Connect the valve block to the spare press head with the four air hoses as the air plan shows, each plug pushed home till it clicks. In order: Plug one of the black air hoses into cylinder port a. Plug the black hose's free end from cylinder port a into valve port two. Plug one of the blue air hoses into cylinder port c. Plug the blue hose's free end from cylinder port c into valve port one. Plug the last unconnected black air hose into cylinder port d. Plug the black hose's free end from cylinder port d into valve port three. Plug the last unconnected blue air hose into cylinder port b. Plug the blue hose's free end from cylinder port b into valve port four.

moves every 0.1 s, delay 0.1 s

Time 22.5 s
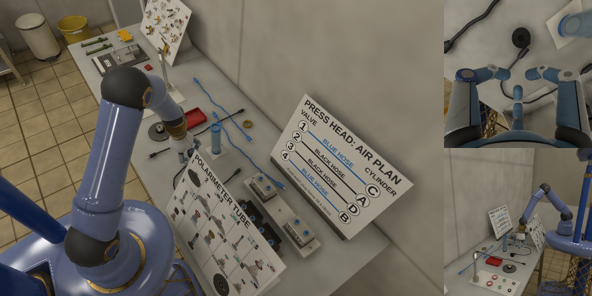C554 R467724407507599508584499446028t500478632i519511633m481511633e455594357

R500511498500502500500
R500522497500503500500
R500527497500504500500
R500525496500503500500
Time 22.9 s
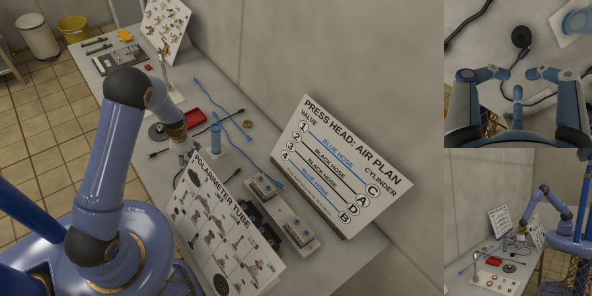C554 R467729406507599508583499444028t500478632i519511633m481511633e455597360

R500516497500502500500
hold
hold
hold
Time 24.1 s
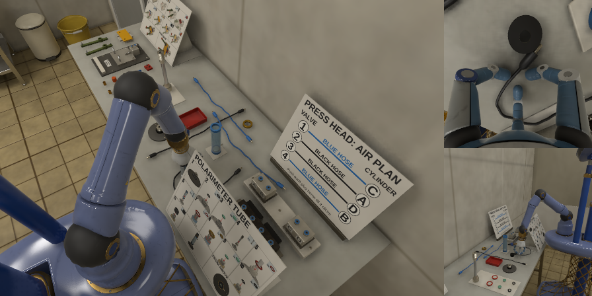C554 R467742405507599507582499443028t500478632i519511633m481511633e456606367

hold
hold
Rt500503500i497499500m501499501
Rt500506500i495497500m503498501
hold
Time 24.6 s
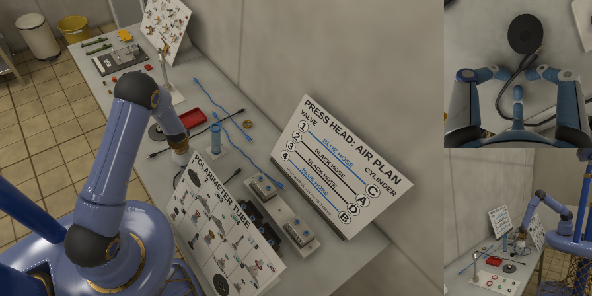C554 R467743405507599507582498443025t500479632i518510633m482510632e456606368

Rt500504500i496497500m503498501
Rt500503500i495497500m503498501
Rt500503500m503498501
Rt500504500i495497500m503498501
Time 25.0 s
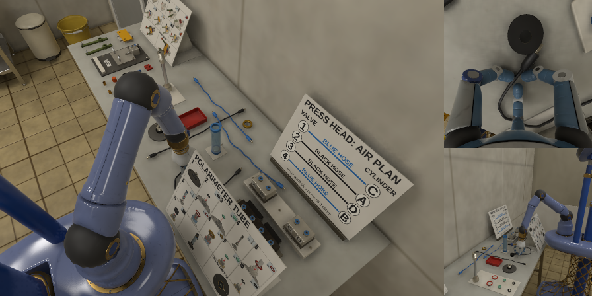C554 R467743405507599507582498443014t500485632i512507633m487508631e456606368

Rt500504500m503498501
Rt500504500m503498501
R500502500t500502498i495497496m503498498
R500503500t500508494i487492490m511494492
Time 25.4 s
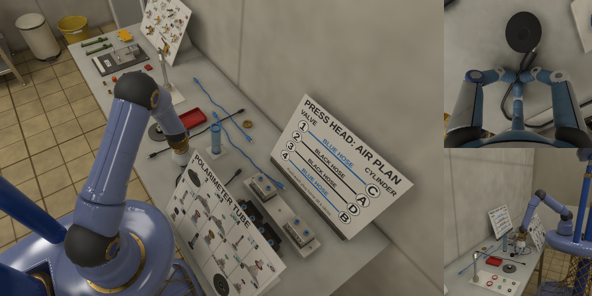C554 R467743405507599508582499443009t500488633i510506634m489506632e456606368

Rt500513491i481489484m516490487
Rt500512492i483490486m514492489
R500499500t500511494i484491488m510493492
R500495499t500510494i485492489m508494493
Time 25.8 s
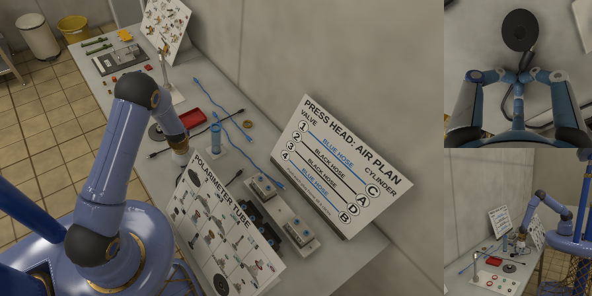C554 R467743405507599508582499443003t500489631i509505632m495505629e456607368

R500490499t500509494m507494494
R500486500t500508495i487492490m506494495
R501480500i488493491m505495496
R501477500t500506497i490494494m502496498
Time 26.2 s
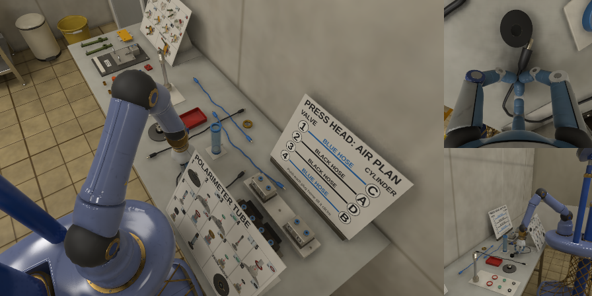C554 R467738405507599508582499443003t500489632i509505633m495505630e455604366

R500478500t500503498i493496496m499498500
R499483500t500503499i494497497m498498501
R500491500
hold
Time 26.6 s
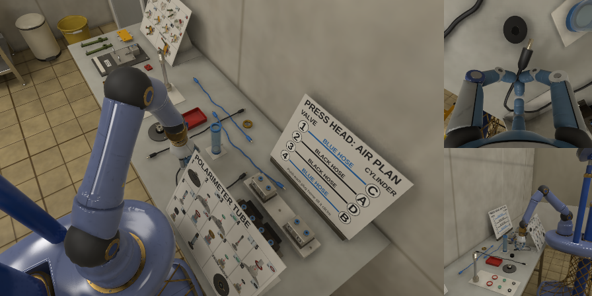C554 R467730405507599508582499443004t500488633i509505634m495506630e455598361

Rt500503498
hold
hold
R502504493
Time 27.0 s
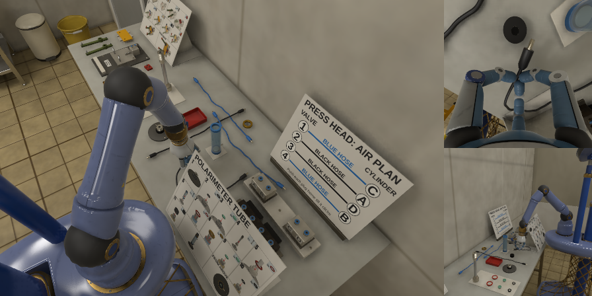C554 R467730405507599508582499443004t500488633i509505634m495506631e455597361

R504510487
R505512485
R505513486
R503513489
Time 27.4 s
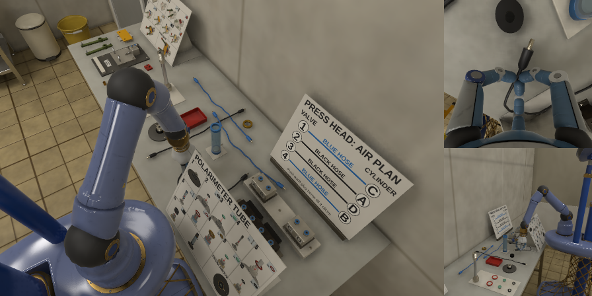C554 R469734400507599508582499443004t500488633i509505634m495506630e456598361

R502514493
R501515497
R500515499i495497496
R500509500t500499499i499499498m495500501
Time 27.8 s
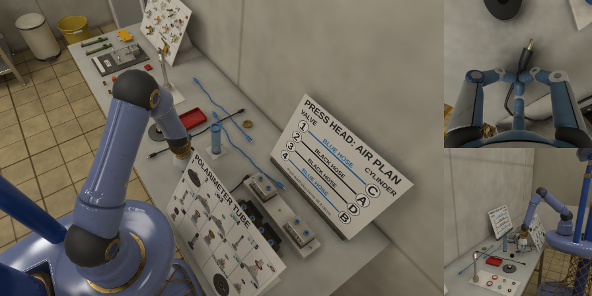C554 R470740398507599507582499443004t500488633i509505634m495506630e457602364

R500503500t500493500i506504499m489504502
Rt500489500i511506499m485506502
Rt500490500i511507500m487506502
hold
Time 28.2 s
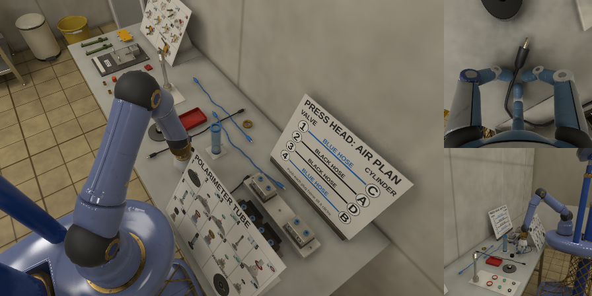C554 R470742398507599508582499443021t500480633i515509633m484510632e457604365

hold
hold
hold
hold
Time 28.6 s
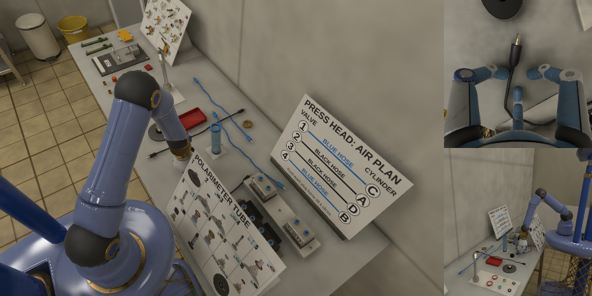C554 R470742398507599508582499443032t500476633i521512633m479512633e457604365

hold
R500498500
R500495500
R500492500
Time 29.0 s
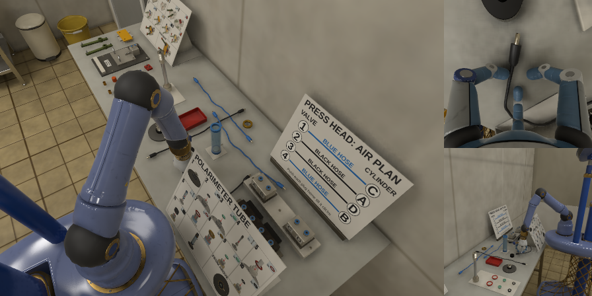C554 R470741398507599508582499443032t500476633i521512633m479512633e457604365

R501491500
hold
R500498500
hold
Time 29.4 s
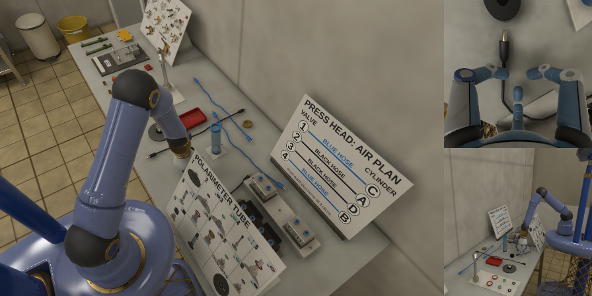C554 R470739398507599508582499443032t500476633i521512633m479512633e457601363

hold
hold
hold
hold
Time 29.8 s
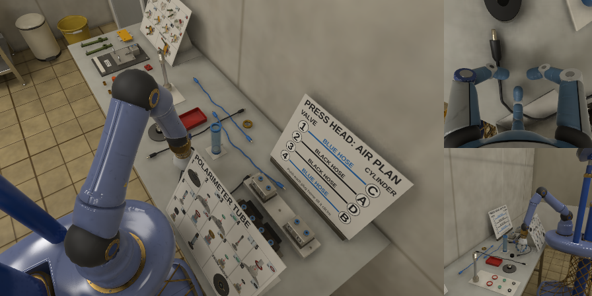C554 R470739398507599508582499443032t500476633i521512633m479512633e457601363

hold
hold
hold
hold
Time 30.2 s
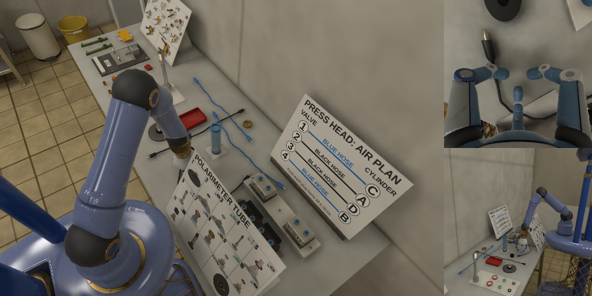C554 R470739398507599508582499443032t500476633i521512633m479512633e457601363

hold
hold
hold
hold
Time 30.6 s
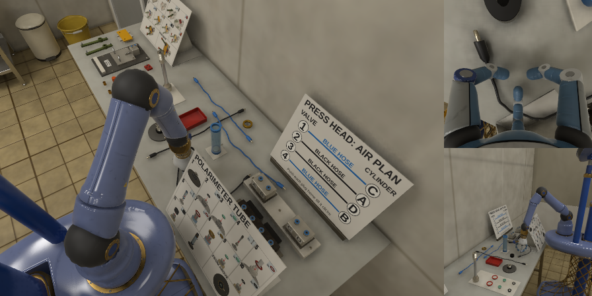C554 R470739398507599508582499443032t500476633i521512633m479512633e457601363

hold
hold
hold
hold
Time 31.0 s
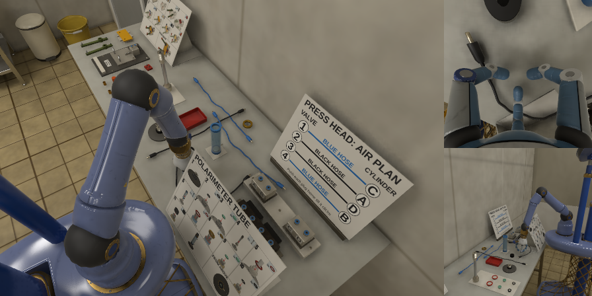C554 R470739398507599508582499443032t500476633i521512633m479512633e457601363

hold
hold
hold
hold
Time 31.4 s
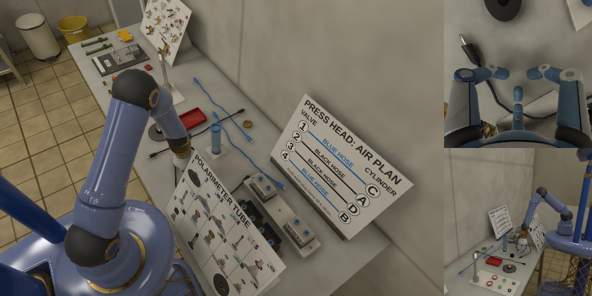C554 R470739398507599508582499443032t500476633i521512633m479512633e457601363

hold
hold
hold
hold
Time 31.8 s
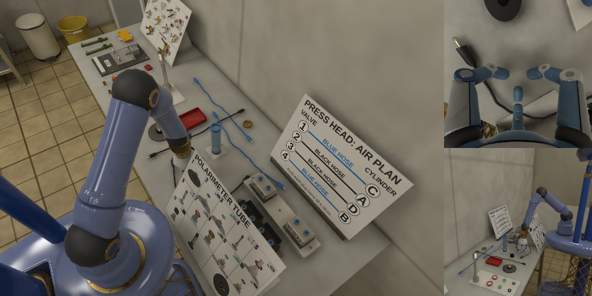C554 R470739398507599508582499443032t500476633i521512633m479512633e457601363

hold
hold
hold
hold
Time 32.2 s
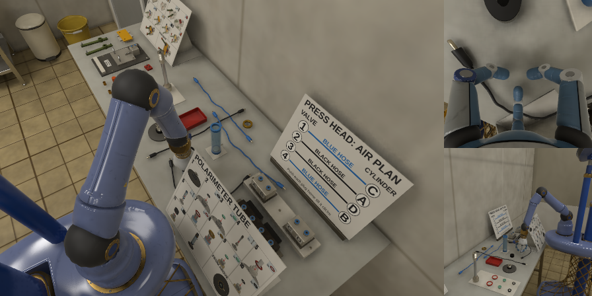C554 R470739398507599508582499443032t500476633i521512633m479512633e457601363

hold
hold
R494495501500488500500t500502500i498499500m502499500
R488490501500477500500t500503499i497498499m502498499e506492490
